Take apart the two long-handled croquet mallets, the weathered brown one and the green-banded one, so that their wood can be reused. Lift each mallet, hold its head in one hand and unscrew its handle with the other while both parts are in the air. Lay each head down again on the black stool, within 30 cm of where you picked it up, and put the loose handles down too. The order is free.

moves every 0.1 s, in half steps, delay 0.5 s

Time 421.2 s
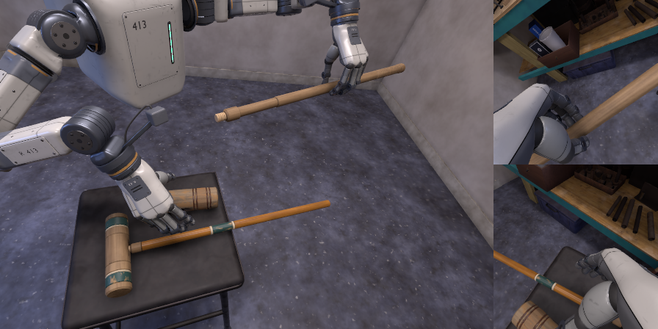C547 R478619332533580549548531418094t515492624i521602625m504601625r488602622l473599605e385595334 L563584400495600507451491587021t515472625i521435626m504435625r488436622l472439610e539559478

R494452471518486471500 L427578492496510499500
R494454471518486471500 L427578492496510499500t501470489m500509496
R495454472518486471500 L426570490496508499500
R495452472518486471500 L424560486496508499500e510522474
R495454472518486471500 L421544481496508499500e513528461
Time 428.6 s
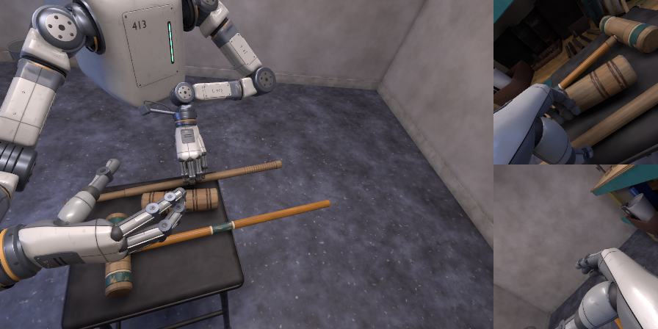C547 R474575307541500591591501459094t515492624i521602625m504601625r488602622l473599605e404599329 L475648375503599488471512595050t515486624i521421626m504421626r487420622l472418609e524607440

L489500410502500504500
L490500408500498506500
L489498407500498506500e464482444
L489502416502498504500e471466442
L493508424502498504500e473464449
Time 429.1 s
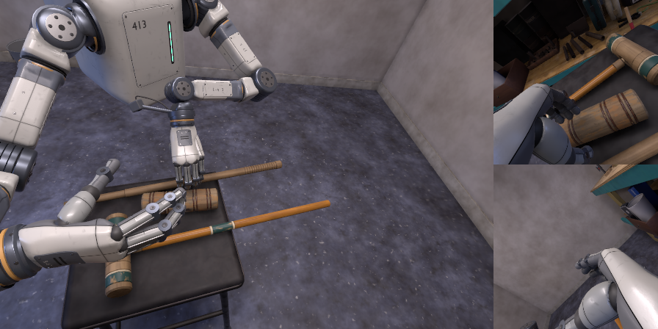C547 R474575307541501591591501459094t515492624i521602625m504601625r488602622l473599605e404599329 L473639360496600493468505595050t515486624i521421626m504421626r487420622l472418609e522603427

L495518442
L498528463
L499532483
L501526496500500500500
L500514500
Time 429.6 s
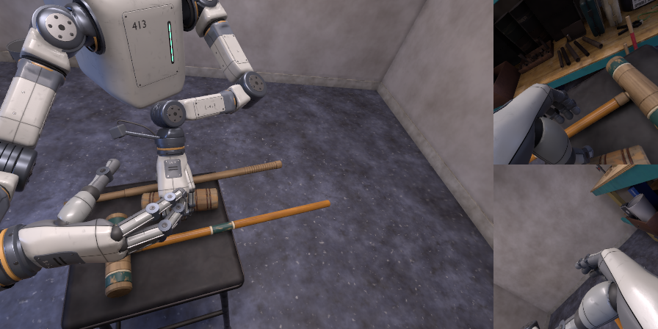C547 R474575307541501591591501459094t515492624i521602625m504601625r488602622l473599605e404599329 L470639336491600496468501595050t515486624i521421626m504421626r487420622l472418609e513598411

hold
hold
hold
L500508500
L500520500
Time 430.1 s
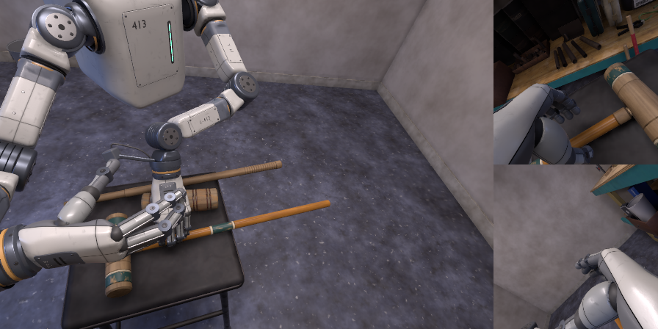C547 R474575307541500591591501459094t515492624i521602625m504601625r488602622l473599605e404599330 L469645327490599497467500594050t515486624i521421626m504421626r487420622l472418609e508597406

L500532500500498500500
L500538500
L500538500
L500534500
L500526500
L500518500
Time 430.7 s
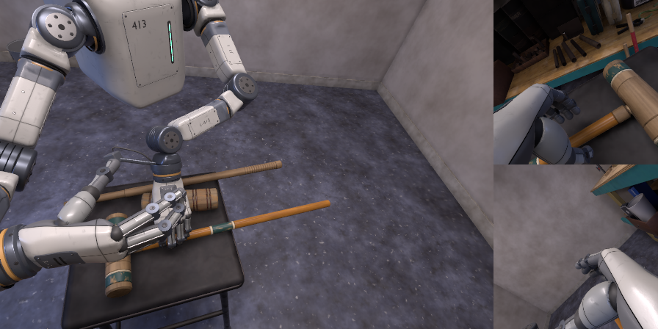C547 R474575307541500591591501459094t515492624i521602625m504601625r488602622l473599605e404599330 L469647327490599497467500594050t515486624i521421626m504421626r487420622l472418609e507598407

hold
hold
hold
Lt500495500i500505500m500506500r500505500l500506500
hold
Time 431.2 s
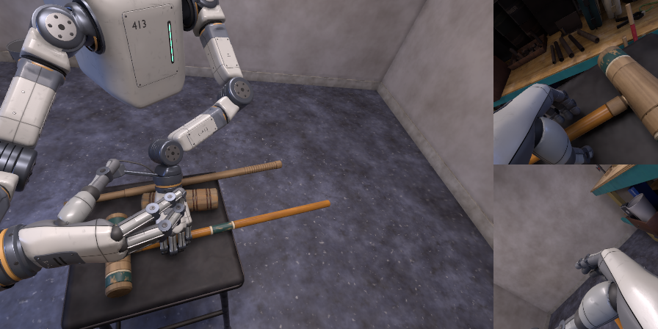C547 R474575307541501591591501459094t515492624i521602625m504601625r488602622l473599605e404599330 L469657327490599497466500594050t515486624i521421626m504421626r487420622l472418609e504602408

Lt500495500i500505500m500506500r500505500l500506500
Lt500496500i500506500m500506500r500505500l500506500
Lt500496500i500506500m500506500r500505500l500506500
Lt500496500i500506500m500506500r500505500l500506500
Lt500496500i500506500m500506500r500505500l500505500
Lt500495500i500506500m500501500r500505500l500505500
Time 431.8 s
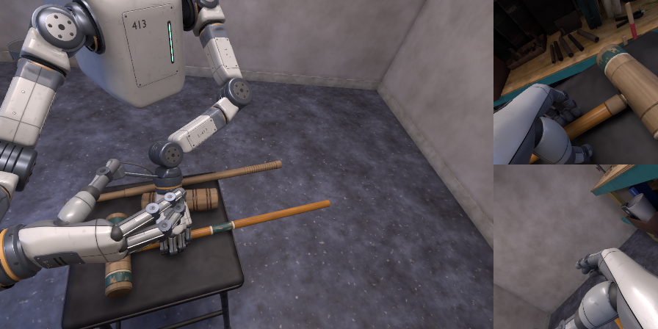C547 R474575307541500591591501459094t515492624i521602625m504601625r488602622l473599605e404599330 L469658327490599497466500594042t515482624i521424626m504425626r487424622l472423609e504603408

Lt500495500i500501500m500500499r500505500l500505500
Lt500495500r500505500l500505500
Lt500495500r500501500l500505500
Lt500495500l500505500
Lt500497500l500505500
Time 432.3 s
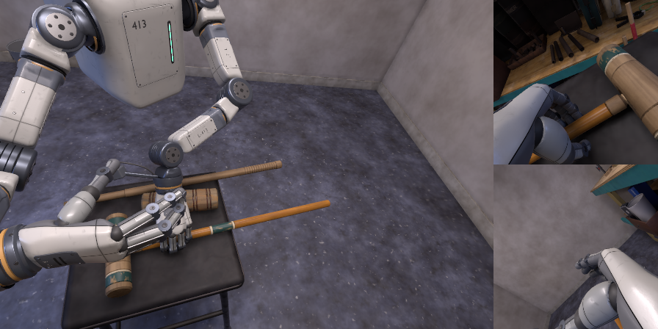C547 R474575307541500591591501459094t515492624i521602625m504601625r488602622l473599605e404599330 L469657327490599497466500594029t515477625i521432626m504433626r487431622l472431609e504602408

Lt501489497i500508498m500503499r500503499l500498500
Lt502478492i500514496m500506498r501504499
Lt503470487i499517494m500508497r501505498
Ll501500500
Lt503471487i499517494m500508497l500501500
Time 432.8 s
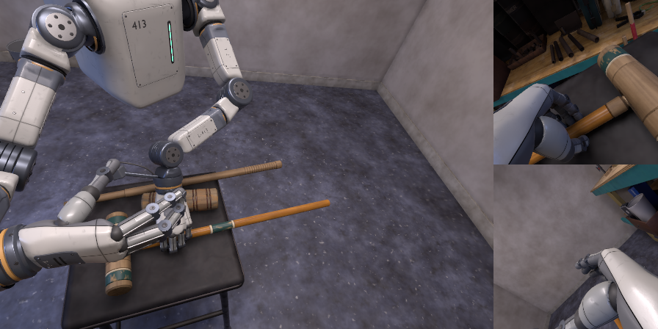C547 R474575307541500591591501459094t515492624i521602625m504601625r488602622l473599605e404599330 L469657327490599497466500594022t515470625i521433626m504433625r487435622l472439609e504602408

Lt503472488m500508498
hold
Ll500501500
hold
Rt500495499i500504499m500505500r500505500l499506497
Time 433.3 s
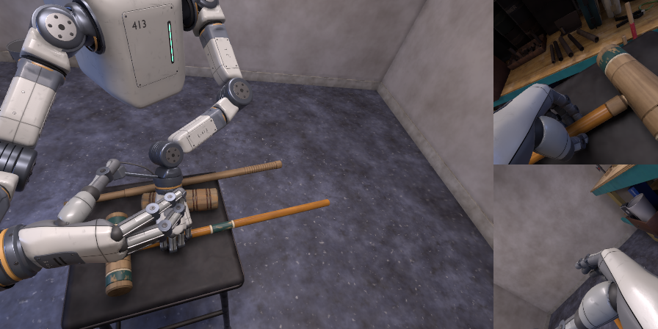C547 R474575307541500591591501459094t515492624i521602625m504601625r488602622l473599605e404599330 L469658327490599497467500594017t515467624i521436625m504435624r488435622l473437609e504603408

L500494500
L503488500
L506476500e514486496
L511462499
L515448498
L521434497499500499500
L528428501497500497500
L537428506493500496500e543462506
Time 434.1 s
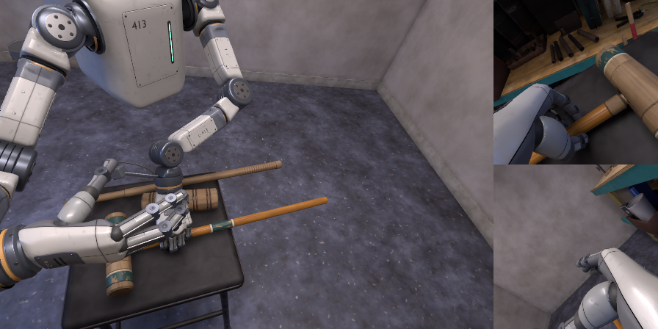C547 R474575307541500591591501459096t515488623i521606624m504606625r488607622l472604602e404599330 L469657327490599497466500594016t516467624i521436625m504435625r488435621l473439609e504602408

L545434516487498494500t501472488r500502500l500501500e552464520
L551436524482498490500e553476534
L558438531478498489500e555484546
L564440536477496487500e556486558
L566444540475496486500m501508496r500504499e552486562
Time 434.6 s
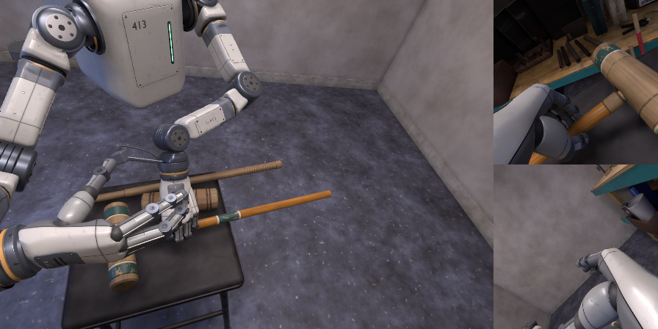C547 R474575307541500591591501459096t515488623i521606624m504606625r488607622l472605602e404599329 L474643327491599495466501594016t516467624i521435625m504436625r488436621l473439609e511597408

L566442540474496485500
L565442539474496485500
L563444537474498487500
L565444539474498487500
L565444539475496486500e526484574
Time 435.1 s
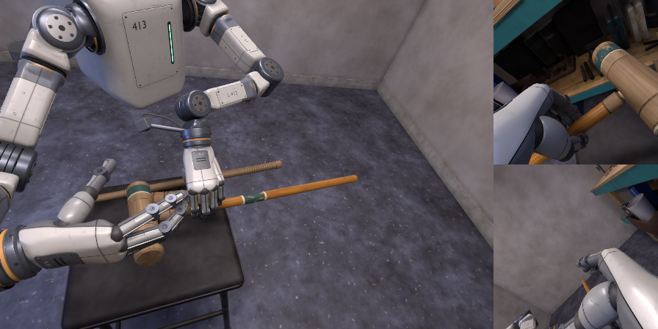C547 R474575307541500591591501459096t515488623i521606624m504606625r488607622l472605602e404599329 L489626333500598478465521591016t516467624i521436625m504435625r488436622l473440609e525590418

L559444536474496485500e521484572
L550446531472496486500e512492567
L535450523472496486500e505500552
L519452517471496485500e498508536
L502456513471496485500e494518519
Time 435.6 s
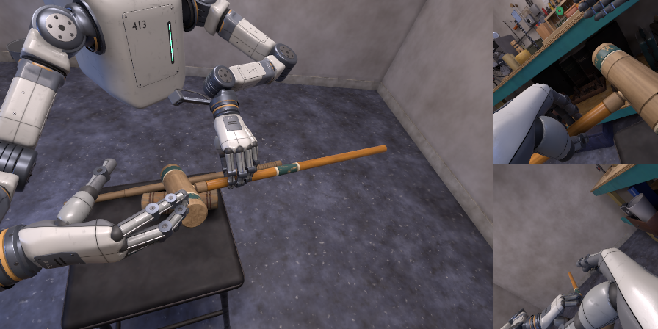C547 R474575307541500591591501459096t515488623i521606624m504606625r488607622l472605602e404599329 L507610343513588455467547582016t516467624i521436625m505436625r488437621l473440609e536588438

L492458506471496485500e492524506
L486458504469496483500e490524496
L485458502471496482500
R502500504 L485460502471496482500
R503500511 L485458502469496483500t500472488
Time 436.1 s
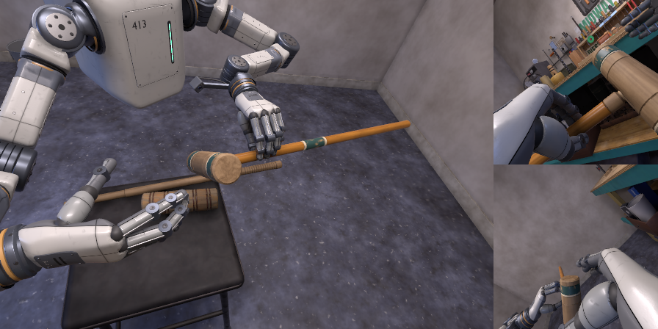C547 R474575307541501591591501459096t515488623i521606624m504606625r488607622l472605602e404599330 L519596350526571434473571565016t516467624i521436625m505436625r488437621l473440609e539586454

R508500521 L485458502469496483500
R513500528 L485458502469496483500
R516500536 L486460501469496483500
R518500540 L486462501469496483500e490514481
R516500536 L486464501472496486500e493508481
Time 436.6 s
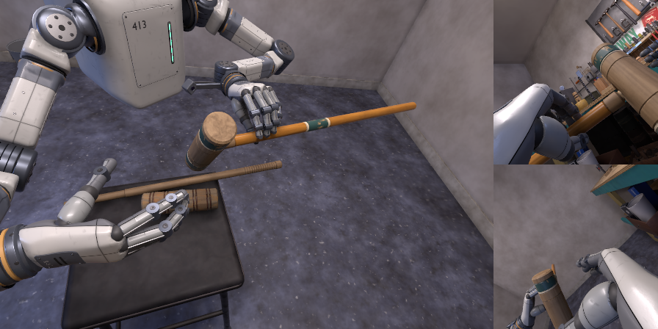C547 R474575308541501591591501459096t515488623i521606624m504606625r488607622l472605602e404599330 L517584351538546420483589542016t516467624i521436625m505436625r488437621l473440609e536593454

R513500530 L489470501478498489500
R510500522 L492478501484498491500
R506500514 L494484500490498494500
R503500505 Lt499471488m500507497r500502500
L500496500499500499500
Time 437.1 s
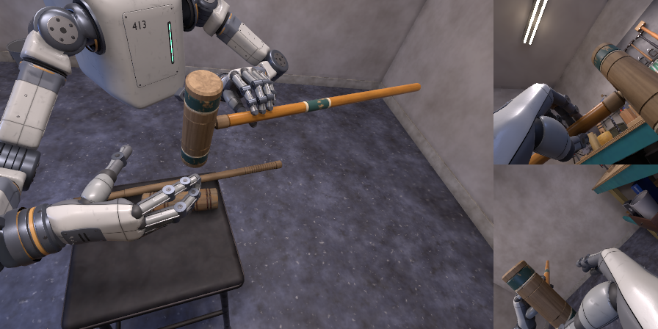C547 R478575316541501591591501459096t515488623i521606624m504606625r488607622l472605602e402604333 L513573351546515412496599515016t516468624i521436625m505436624r488437621l473440609e533599450

hold
hold
hold
R500500503
R501498517
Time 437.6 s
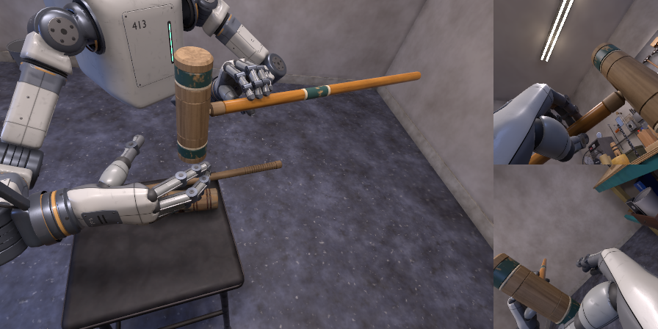C547 R480575321541500591591501459096t515488623i521606624m504606625r488607622l472605602e401606335 L511567351548500412503600502016t516468624i521436625m505436624r487437621l473440609e531600447

R504498535500502503500
R509496553499504504500
R512496564499504504500
R516496563
R520498558501502501500
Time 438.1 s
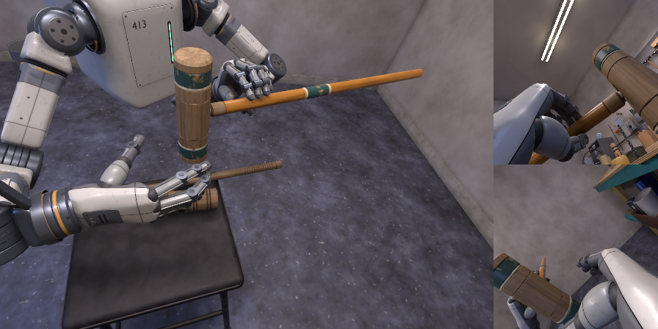C547 R480575322541500591591501459096t515488623i521606624m504606625r488607622l472605602e401606335 L511567351548500412503600502016t516468624i521436625m504436624r487437622l473440609e531600447

R523500552
R521502548
R519502539 Lt499472488r500504499
R513500528
R505500515
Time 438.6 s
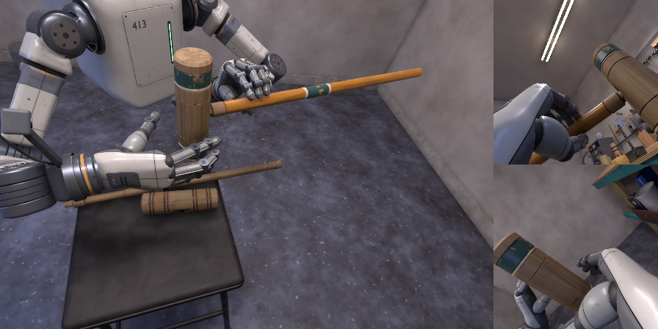C547 R484574337543502590590503456096t515488623i521606624m504606625r488607622l472605602e397609340 L511567351548500412503600502016t516468624i521436625m504436624r487437622l473440609e531600447

R502500504
hold
R500500500
hold
hold
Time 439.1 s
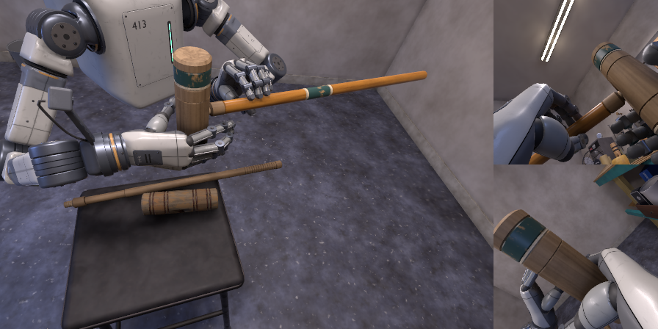C547 R488574347544502590590503456096t515488623i521606624m504606625r488607622l472605602e397612342 L511567351548500412503600502016t515468624i521436625m504436624r487437622l473440609e531600447

hold
Rt500509501i500495501m500495500r500495500l500496502
hold
Rt500508501i500493501m500495500
Rt500506500i500494500m500495500r500496499l500503498
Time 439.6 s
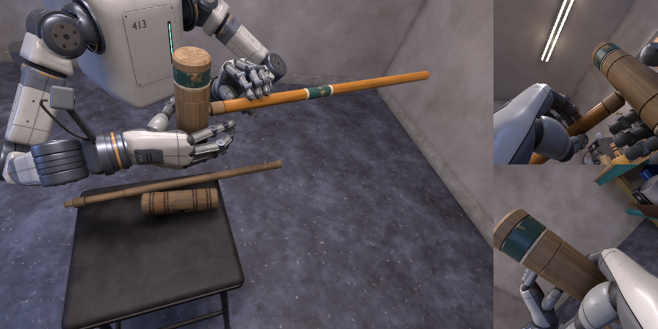C547 R489574347544502590590504456096t515488623i521606624m504606625r488607622l472605602e397612342 L511567351548500412503600502016t515468624i521436625m504436624r487437622l473440609e531600447

Rt500506500i500495500m500495500
Rt500506500i500496500m500495500r500496500
Rt500506500i500495500m500495500r500494500l500501500
Rt500507500i500495500m500495500
Rt500506500i500496500m500495500r500495500
Rt500506500i500495500m500495500r500495500
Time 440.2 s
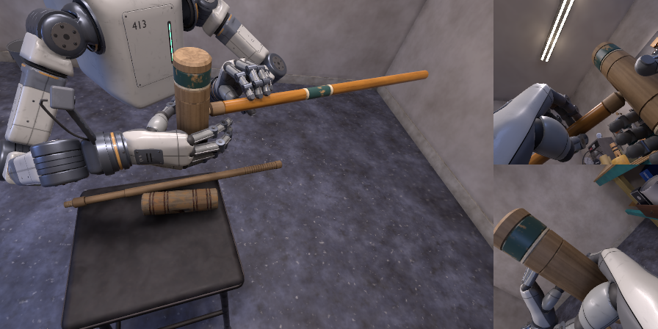C547 R489574347544502590590503456086t515498624i521597626m504600625r488601622l472601604e397612342 L511567351548500412503600502016t515468624i521436625m504436624r487437622l473440609e531600447

Rt500505500i500495500m500495500r500495500
Rt500504500i500495500m500495500r500495500
Rt500504500i500495500m500495500r500495500
Ri500495500m500495500r500495500
Rt500503500i500495500m500495500r500495500
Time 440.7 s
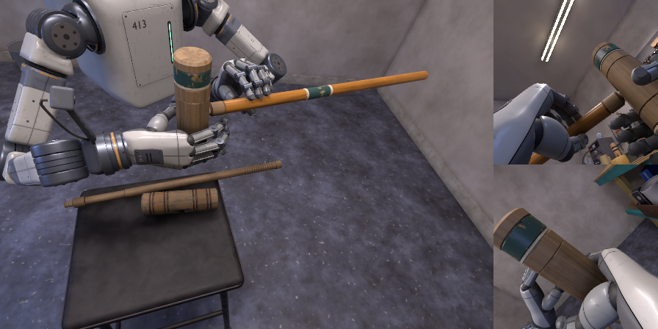C547 R489574347544502590590504456068t515508624i521590625m504592625r488593621l472605602e397612342 L511567351548500412503600502016t515468624i521436625m504436624r487437622l473440609e531600447

Ri500495500m500495500r500495500
Rt500503500i500495500m500495500r500495500
Ri500501500m500495500r500495500
Rt500497500m500495500r500495500
Rm500495500r500495500
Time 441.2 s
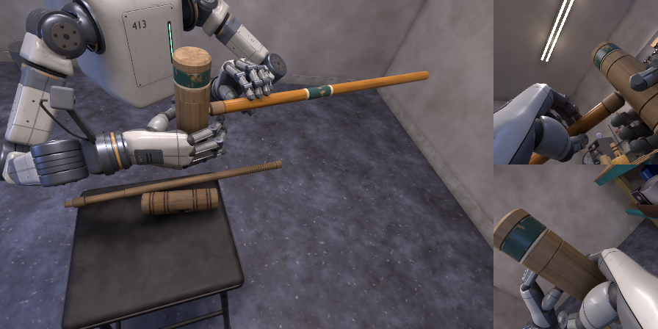C547 R489574347544502590590504456055t515514624i521582625m504584625r488585621l472604602e397612342 L511567351548500412503600502016t515468624i521436625m504436624r487437622l473440609e531600447

Rm500495500r500495500
Rt500499500m500495500r500495500
Rm500495500r500495500
Rm500495500r500495500
Rm500495500r500495500
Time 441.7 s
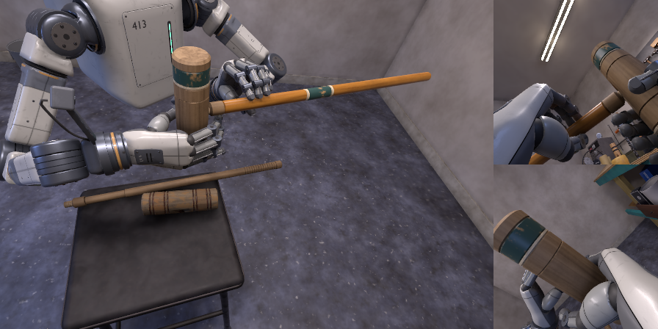C547 R489574347544502590590504456047t515517624i521580625m504576625r488578621l472604602e397612342 L511567351548500412503600502016t515468624i521436625m504436624r487437622l473440609e531600447

Rm500495500r500495500
Rm500495500r500495500
Rm500495500r499500500
Rm500495500
Rm500495500r500502500
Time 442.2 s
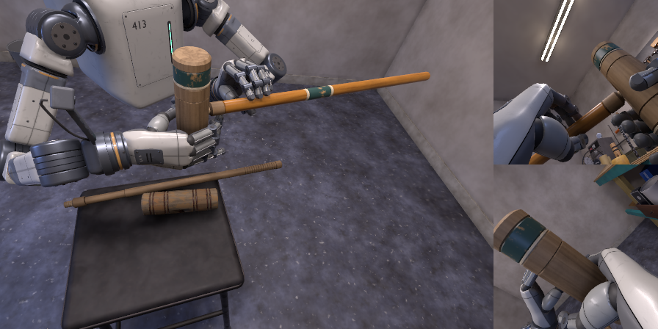C547 R489574347544502590590504456046t515513624i521580625m504568625r488570621l472604602e397612342 L511567351548500412503600502016t515468624i521436625m504436624r487437622l473440609e531600447

Rt500501500m500499500r501500500
Rt500509500i500495500m500499499r500499500
Rt501520497i500490499m500497498r500498499l500499500
Rt502530493i500484498m500493497r500496499l500499501 Lt498472488i500516495r501505498
Rt502525493i500487498m500494497
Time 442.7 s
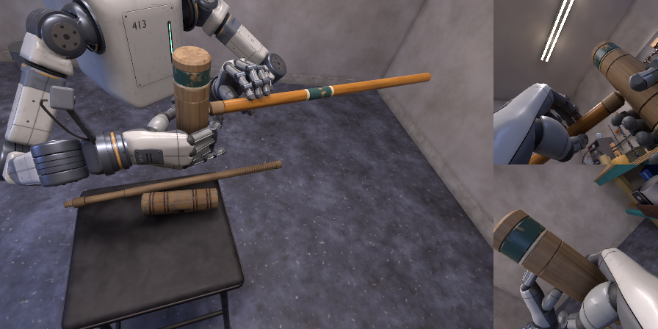C547 R489574347544502590590503456042t515514624i521580625m504561626r487566622l472604602e397612342 L511567351548500412503600502016t515468624i521436625m504436624r487437622l473440609e531600447

Rt502519493i500486497m500489497
Rt501513495m500489497r500498500
Rt501513496
R500500500i500494499 Lt498471488r500503499
R501500499t501516495r500498500
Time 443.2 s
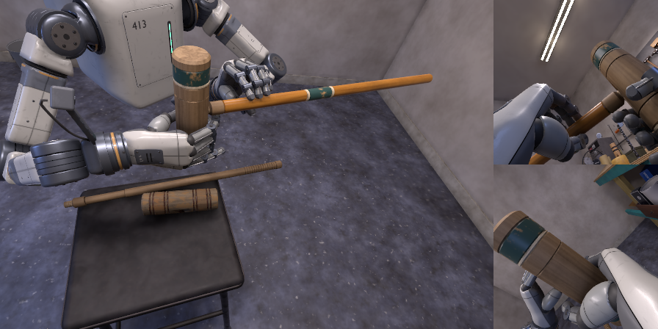C547 R489574347544502590590504456017t516532622i521571625m504557624r488565621l472603603e397612342 L511567351547500412503600502016t515468624i521436625m504436624r487437622l473440609e531600447

Ri500495499
R501500499
R503500500
hold
R501500499
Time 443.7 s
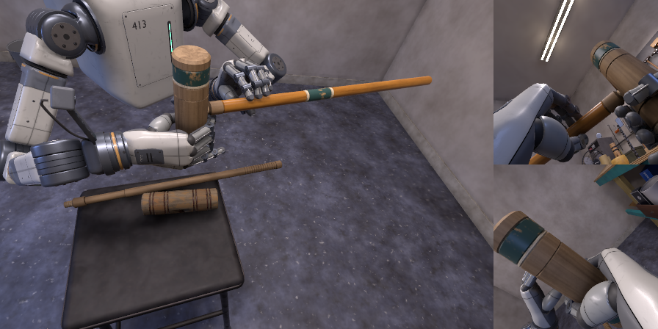C547 R489574347544502590590503456007t517536621i521563623m504553624r488561621l472603603e397612342 L511567351547500412503600502016t515468624i522437625m505437624r487438621l473440609e531600447

R503500497
hold
R503500500
R503500500
Rt501517494i500496500r500498500
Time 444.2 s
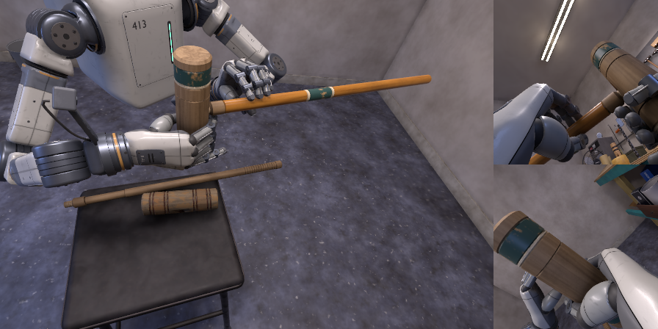C547 R489574347544502590590503456007t517536621i521563623m504552624r488560621l472603603e397612342 L511567351548500412503600502016t515468624i522437625m505437624r487438621l473440609e531600447

R503500500
hold
hold
hold
Ri500495498r500497499
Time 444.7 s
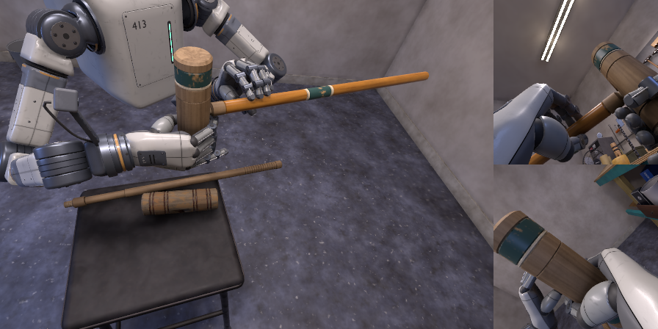C547 R490574347544501590590503456007t516536621i521563623m504552624r488560621l472603603e398612342 L511567351548500412503600502016t515468624i522437625m504437624r487438621l473440609e531600447

hold
Lt500471488
R500500500500500500500i500497500
R501498501501500496500
R503498503505500488500
R504496504509500484500
R504496504510500482500 L497500500
R506494502512500481500
R506494502509500484500
R504494504505500488500
